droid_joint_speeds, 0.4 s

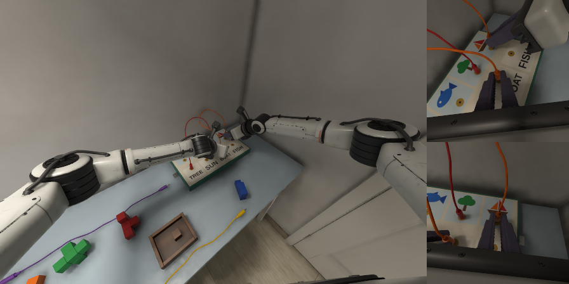R joints 78 31 -104 63 83 -23 8, 723 -159 66, 62 35 -70, 50 -87 1, 11. L joints 71 6 -95 71 37 -46 57, 627 -104 67, 61 -36 -71, -50 -86 1, 12. Torso joints 356. Base. Camera 152 -11 570, 72 -9 -69, -13 -99 0

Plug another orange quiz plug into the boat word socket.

[-0.10, -0.07, 0.03, -0.14, 0.08, 0.02, -0.14, 1.00, -0.08, -0.04, -0.01, -0.11, -0.02, 0.06, -0.02, 1.00, 0.000, 0.000, 0.000, 0.000]
